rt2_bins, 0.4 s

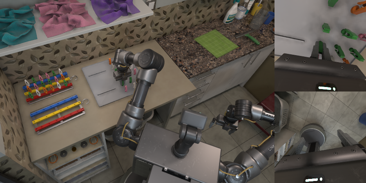R 387 -244 882, 0 0 -100, 0 -100 0, 110. L 482 445 892, 0 0 -100, 74 -68 0, 11. Base. Camera -297 114 1977, 56 16 -81, 34 -94 6

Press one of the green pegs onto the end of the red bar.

0 128 128 128 128 128 128 0 122 131 141 128 128 128 255 128 128 128
